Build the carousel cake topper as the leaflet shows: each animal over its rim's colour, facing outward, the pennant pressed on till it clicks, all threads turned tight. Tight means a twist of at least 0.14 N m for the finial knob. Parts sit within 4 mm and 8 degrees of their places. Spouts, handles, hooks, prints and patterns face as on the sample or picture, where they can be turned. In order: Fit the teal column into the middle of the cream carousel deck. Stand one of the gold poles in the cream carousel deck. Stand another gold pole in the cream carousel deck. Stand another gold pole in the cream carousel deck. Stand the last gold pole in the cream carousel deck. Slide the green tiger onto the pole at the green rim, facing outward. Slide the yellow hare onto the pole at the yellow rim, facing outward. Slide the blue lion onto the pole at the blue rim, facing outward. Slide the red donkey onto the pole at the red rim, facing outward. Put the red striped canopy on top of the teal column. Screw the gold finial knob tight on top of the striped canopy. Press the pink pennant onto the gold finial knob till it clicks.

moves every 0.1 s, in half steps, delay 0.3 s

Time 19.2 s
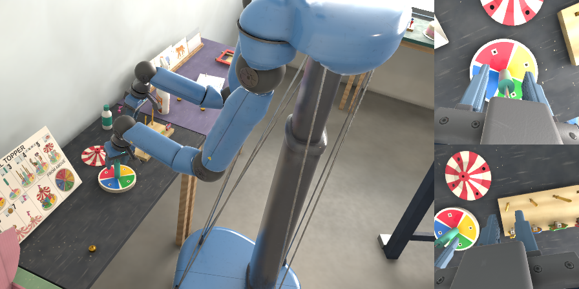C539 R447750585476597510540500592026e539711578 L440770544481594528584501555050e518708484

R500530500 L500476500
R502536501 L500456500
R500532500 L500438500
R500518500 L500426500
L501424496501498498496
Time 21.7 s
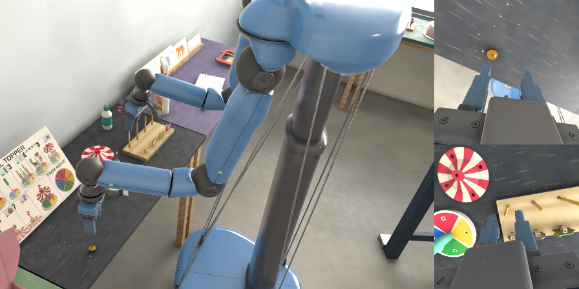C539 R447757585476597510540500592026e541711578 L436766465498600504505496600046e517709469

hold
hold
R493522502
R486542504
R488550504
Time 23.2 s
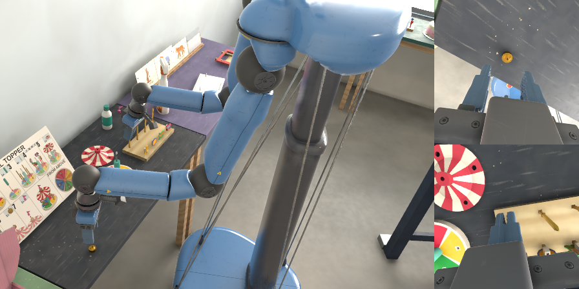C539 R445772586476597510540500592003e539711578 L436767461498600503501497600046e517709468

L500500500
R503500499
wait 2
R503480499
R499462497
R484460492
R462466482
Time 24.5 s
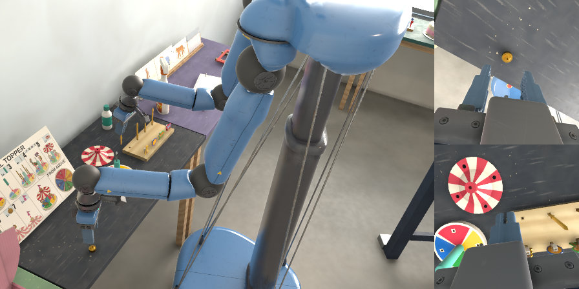C539 R433761579476597510540500592003e527709577 L436767461498600503501497600046e517709468

R470486409
R493492404
R512496405498498499500
R532504409
R545512414
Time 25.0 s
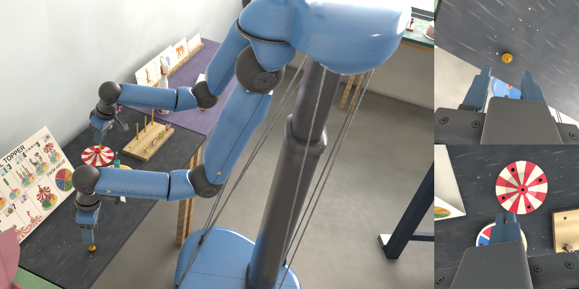C539 R422757555476597511540500592003e514704569 L436767461498600503501497600046e517709468

R551524427
R548534442
R533534465
R515526486
R505516498
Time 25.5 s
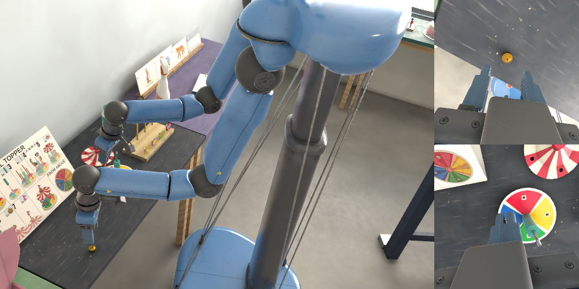C539 R434762533477597510539500592003e519706563 L436767461498600503501497600046e517709468

hold
hold
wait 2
R500506500502502501500
R497512501501502503500
R497514501
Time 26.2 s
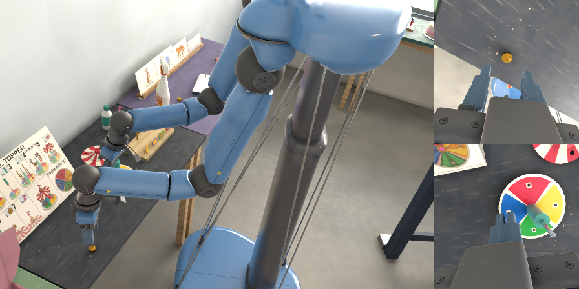C539 R436766532477597510539500592003e520706563 L436767461498600503501497600046e517709468

R502516501
R502518501
R500516500502500501500
R500510500
hold
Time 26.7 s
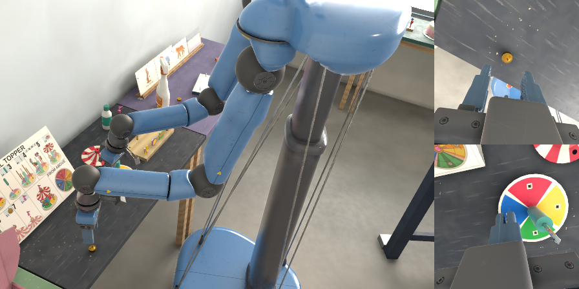C539 R436770532476596511540500592003e520706563 L436767461498600503501497600046e517709468

hold
R500500500500500500523
hold
hold
hold
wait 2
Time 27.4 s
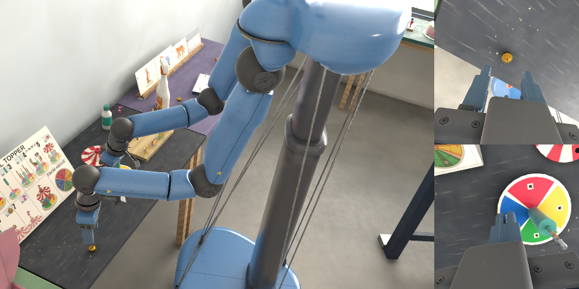C539 R435772532476596511540499592008e520706563 L436767461498600503501497600046e517709468

hold
hold
hold
hold
hold
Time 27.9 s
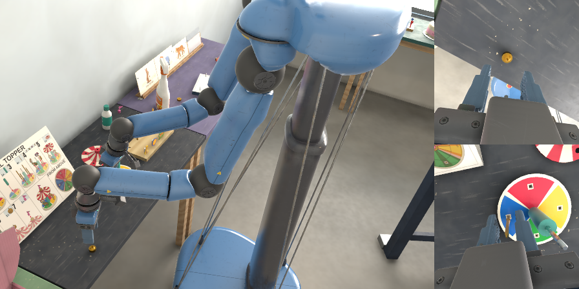C539 R435772532475596511540499592026e520706563 L436767461498600503501497600046e517709468

R500486500
R500470500
R500446500
R502426501
R502408507
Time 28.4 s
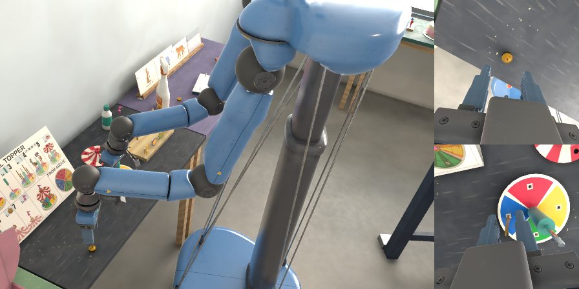C539 R435769532475596511540500592026e520706563 L436767461498600503501497600046e517709468

R504398518
R510404539
R516420563
R523450586
R526476602501500498500
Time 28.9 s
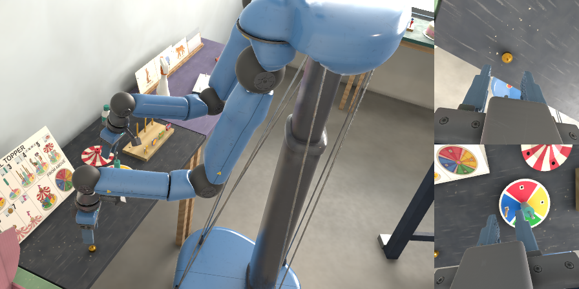C539 R437744536475596511540500592026e521706564 L436767461498600503501497600046e517709468

R528500607
R528516607
R527526605
R528532603500500500500
R527538598
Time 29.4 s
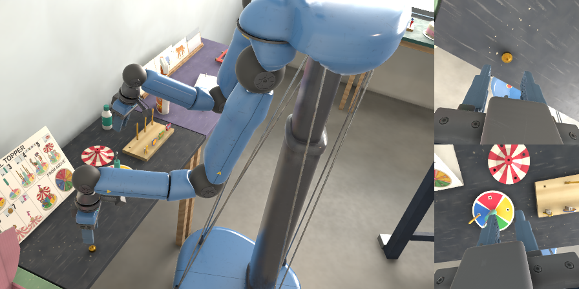C539 R444739563476597511540500592026e531710574 L436767461498600503501497600046e517709468

R526544596
R524548591
R522550582501502498500
R516544557
R509532529
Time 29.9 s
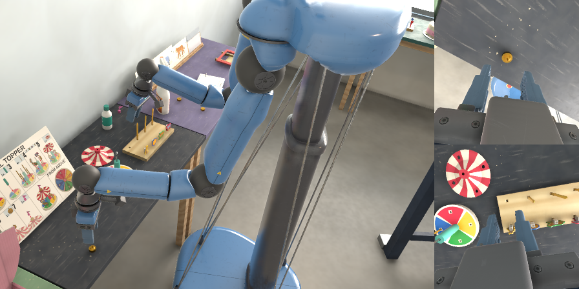C539 R450750590476597510540500592026e542711578 L436767461498600503501497600046e517709468

R503516510
R501504503
hold
hold
R495522502
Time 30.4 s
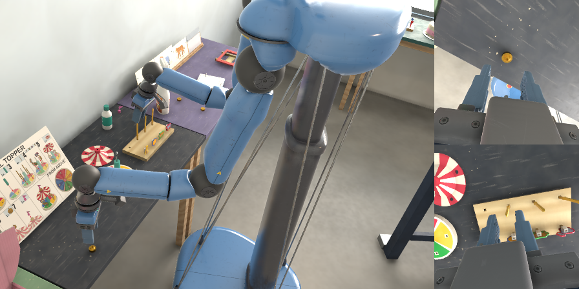C539 R453757598477597510540500592026e544711579 L436767461498600503501497600046e517709468

R490542505500498500500
R490552505
R493550502
R497538501
R500524500501500503474
R502514501
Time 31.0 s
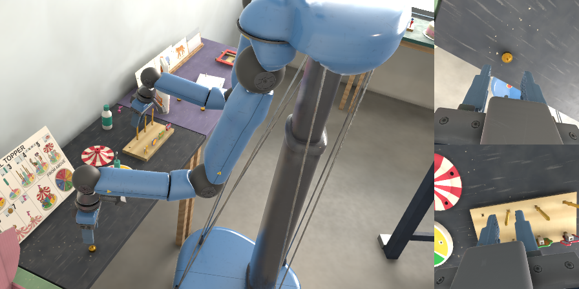C539 R451766599477597510540500592026e543711579 L436767461498600503501497600046e517709468

R502506501500500500500
R500502500
hold
hold
hold
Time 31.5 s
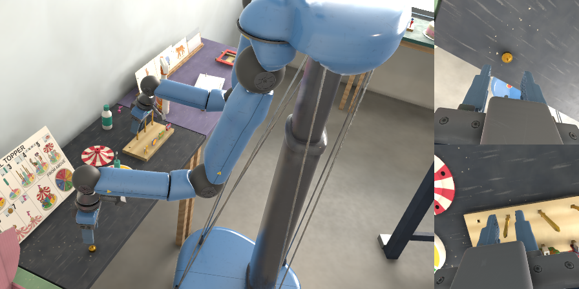C539 R451771599476597511540500592015e543711579 L436767461498600503501497600046e517709468

hold
R500498500
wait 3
R500480500
R501462496
R501456479
R501462456
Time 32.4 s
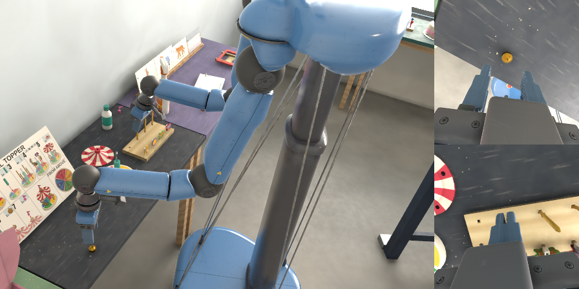C539 R451771599476597510540500592003e543711579 L436767461498600503501497600046e517709468

R500468428
R501472407
R499478398
R500484396498500499500
R500490396
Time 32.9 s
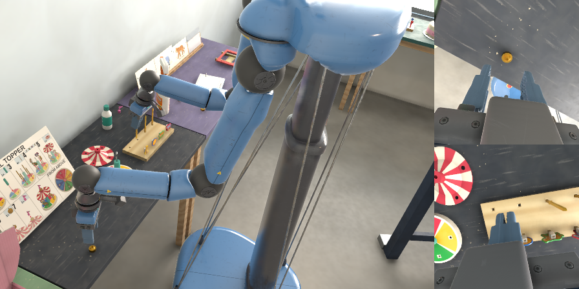C539 R451760587476597511540499592003e544711578 L436767461498600503501497600046e517709468

R498494396
R499500394499500497500
R500508396
R499522404
R500534420
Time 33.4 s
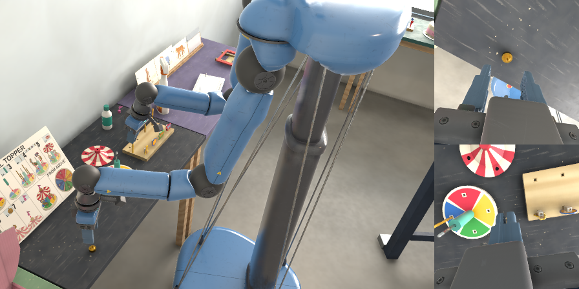C539 R451757558477597511540499592003e539711575 L436767461498600503501497600046e517709468

R500536451
R498532480
R499518496
hold
R502500501
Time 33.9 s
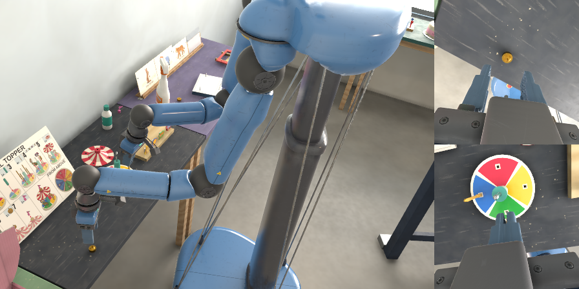C539 R451764538478597511540499592003e534710570 L436767461498600503501497600046e517709468

hold
R500500500
R500506500499500502500
R499512502
R501516503
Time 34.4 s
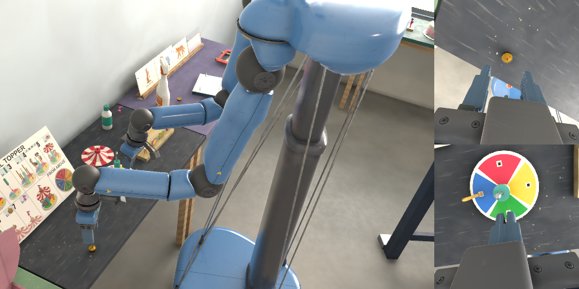C539 R451766538478597510540499592003e534710570 L436767461498600503501497600046e517709468

R502518501
R500518500
R500518500
R500510500
hold
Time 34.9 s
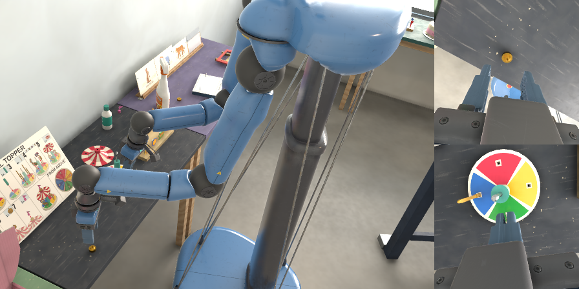C539 R451770538476597510540500592003e535710571 L436767461498600503501497600046e517709468

hold
hold
R500500500500500500523
hold
hold
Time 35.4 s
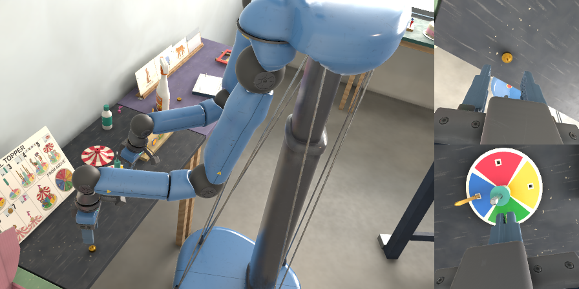C539 R451772538477597510540500592003e535710571 L436767461498600503501497600046e517709468

hold
hold
hold
hold
hold
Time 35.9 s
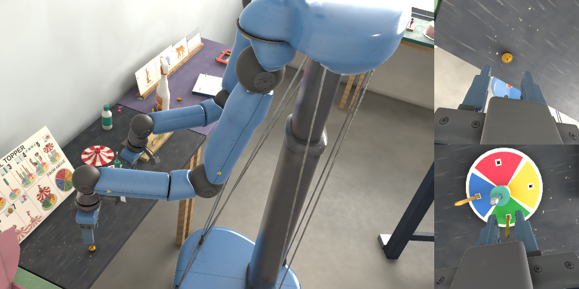C539 R451772538477597510540500592026e535710571 L436767461498600503501497600046e517709468

hold
R502486501
R502468501
R500446500
R499430502
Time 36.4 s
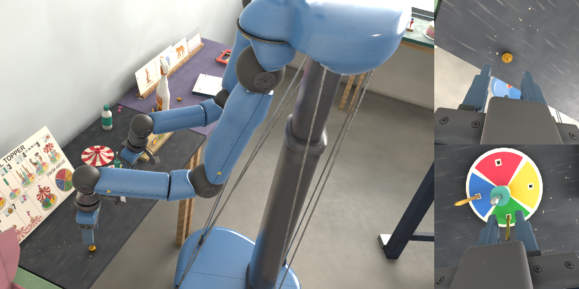C539 R451772538477597510540500592026e535710571 L436767461498600503501497600046e517709468

R502428520
R505438542500500500500
R508458568
R509472590
R511484601
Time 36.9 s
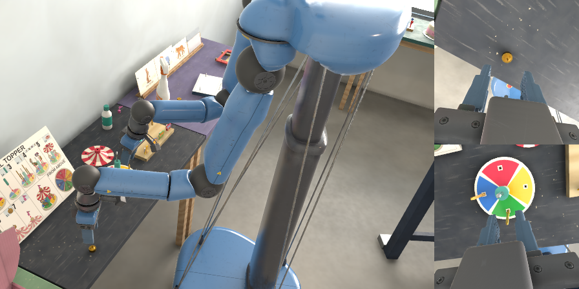C539 R451755541477597510540500592026e536711572 L436767461498600503501497600046e517709468

R511492603
R511498603
R511502603
R511504603
R509508603
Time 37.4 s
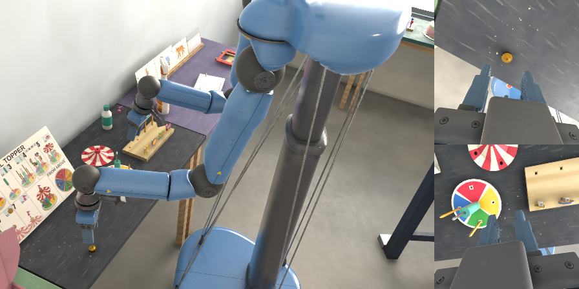C539 R454750567477597509540501592026e545711577 L436767461498600503501497600046e517709468

R511512603
R511516603
R509520596
R508522585
R507524560
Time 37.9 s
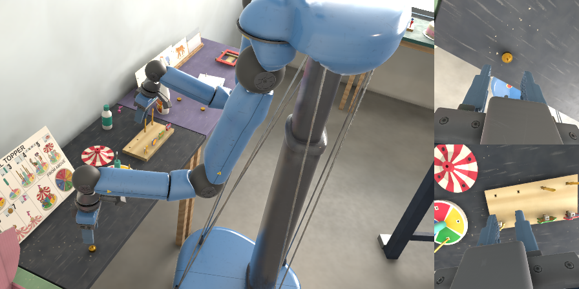C539 R457752595477597509540501592026e548711578 L436767461498600503501497600046e517709468

R503522533
R500512513
R499502504
hold
R500500500
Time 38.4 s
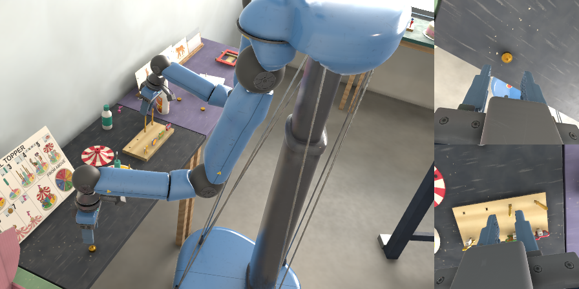C539 R459757612477597509540501592026e546711578 L436767461498600503501497600046e517709468

R500504500
R497522501
R495540502
R495548502
R497548503502500501500
R497538501
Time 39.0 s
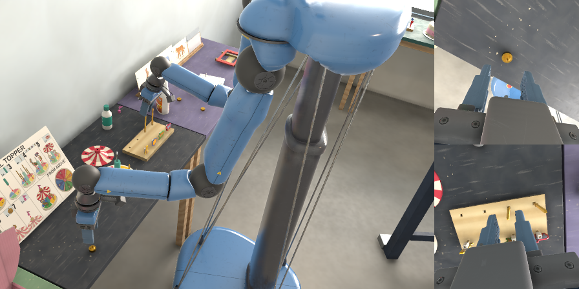C539 R458761612477597510540500592026e546711579 L436767461498600503501497600046e517709468

R500526500500500500474
R500514500
hold
R500500500
hold
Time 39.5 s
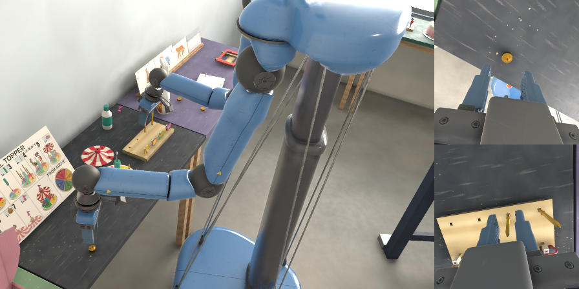C539 R457771612477597510540500592026e546711579 L436767461498600503501497600046e517709468

hold
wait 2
R500480500
R499462496
R494460481
R485466463
